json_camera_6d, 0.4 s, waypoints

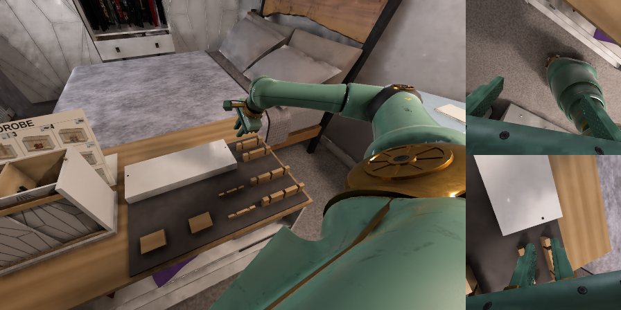R 21 -92 678, -32 40 86, -31 -90 30, 22. L -386 348 168, 2 71 71, 73 -49 47, 110. Base. Head -43 46. Camera 1382, 0 -69 -72
{"right": {"position": [0.021, -0.092, 0.678], "rotation": [-0.895, 0.170, -0.413, -0.311, -0.901, 0.303], "gripper": 0.022}, "left": {"position": [-0.386, 0.348, 0.168], "rotation": [-0.680, -0.508, 0.529, 0.733, -0.493, 0.469], "gripper": 0.110}, "base": [0.000, 0.000, 0.000], "head": [-0.749, 0.806]}

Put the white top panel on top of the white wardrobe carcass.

{"right": {"position": [0.021, -0.084, 0.687], "rotation": [-0.895, 0.170, -0.414, -0.311, -0.901, 0.303], "gripper": 0.022}, "left": {"position": [-0.388, 0.359, 0.181], "rotation": [-0.679, -0.495, 0.541, 0.733, -0.492, 0.470], "gripper": 0.110}, "base": [0.000, 0.000, 0.000], "head": [-0.747, 0.807]}
